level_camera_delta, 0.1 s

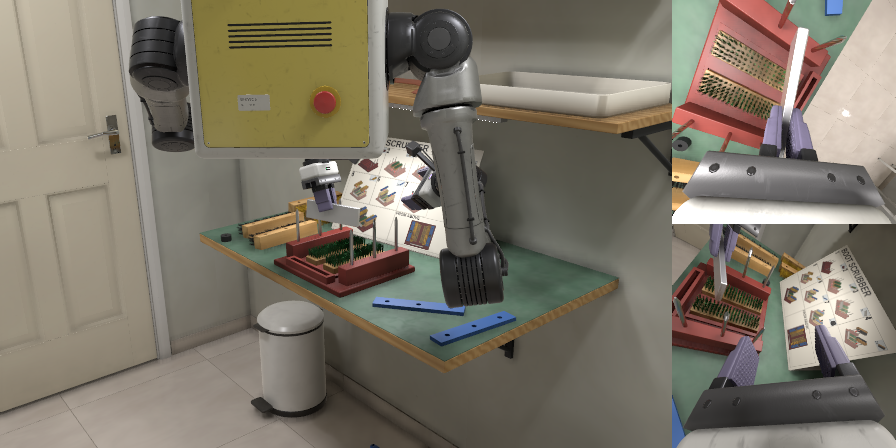R 177 408 1481, -44 35 83, 53 -65 55, 70. L -34 466 1565, 21 93 -30, -54 -14 -83, 10. Base. Camera 638, -1 31 95, 100 3 0

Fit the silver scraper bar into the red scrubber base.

R504504500489513509500 L475534488505516496490 B500500500
